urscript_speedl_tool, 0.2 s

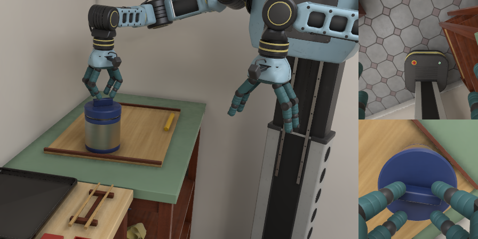R -201 387 1174, -1 100 0, -79 -1 -61, 26, tips 18 -20 131, 19 22 131, -19 21 131, -19 -21 131. L 203 303 833, 0 100 0, -81 0 58, 112, tips 19 66 131, 19 -66 131, -19 -66 131, -19 66 131. Base. Camera 1435, 3 36 93, 100 -7 0

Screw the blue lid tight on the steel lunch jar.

speedl(in_tool([-0.003, -0.003, 0.001, 0.02, 0.01, -1.89]), a=5) # right
rq_move(196) # right
set_thumb([0.000, 0.000, 0.000]) # right
set_index([0.000, 0.000, 0.000]) # right
set_middle([0.000, 0.000, 0.000]) # right
set_ring([0.000, 0.000, 0.000]) # right
speedl(in_tool([0.000, 0.000, 0.000, 0.00, 0.00, 0.00]), a=5) # left
rq_move(0) # left
set_thumb([0.000, 0.000, 0.000]) # left
set_index([0.000, 0.000, 0.000]) # left
set_middle([0.000, 0.000, 0.000]) # left
set_ring([0.000, 0.000, 0.000]) # left
set_base([0.000, 0.000, 0.00])
